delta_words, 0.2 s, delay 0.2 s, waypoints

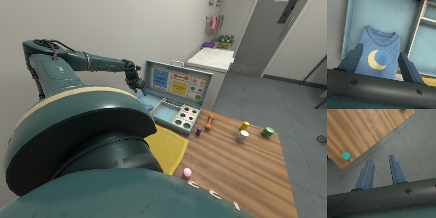R 512 201 5, 6 89 46, 77 -33 54, 29. L -157 413 626, 15 95 27, 87 1 -50, 69. Base. Head 55 42. Camera 560, 0 67 74, 100 0 0

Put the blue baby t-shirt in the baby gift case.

R right 0 L down 23 near 1 tipaway 0 close 3 B500500500 E499500
